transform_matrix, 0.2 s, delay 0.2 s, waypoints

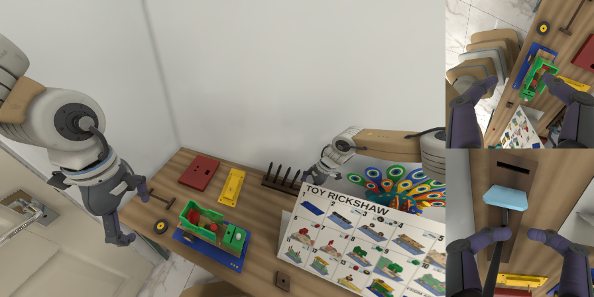R 445 -427 825, 6 17 -98, -94 33 0, 20, tips 0 -19 130, 0 18 131. L 270 151 1096, 0 -1 -100, 100 -8 1, 65, tips 0 42 146, 0 -40 147. Base. Head -7 41. Camera 103 -12 1413, 75 -9 -66, -12 -99 0
right matrix: -0.323 -0.945 0.056 0.445 -0.929 0.328 0.170 -0.427 -0.179 0.003 -0.984 0.825; gripper: 0.020; thumb: 0.000 -0.019 0.130; index: 0.000 0.018 0.131
left matrix: 0.084 0.996 0.005 0.270 0.996 -0.084 -0.007 0.151 -0.007 0.005 -1.000 1.096; gripper: 0.065; thumb: 0.000 0.042 0.146; index: 0.000 -0.040 0.147
base: 0.000 0.000 0.000
head: -0.125 0.715

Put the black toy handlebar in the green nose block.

right matrix: -0.324 -0.944 0.059 0.461 -0.929 0.330 0.168 -0.434 -0.178 0.000 -0.984 0.806; thumb: 0.000 -0.020 0.130
left matrix: 0.083 0.997 0.005 0.270 0.997 -0.083 -0.011 0.151 -0.010 0.006 -1.000 1.096; index: 0.000 -0.041 0.147
head: -0.143 0.717
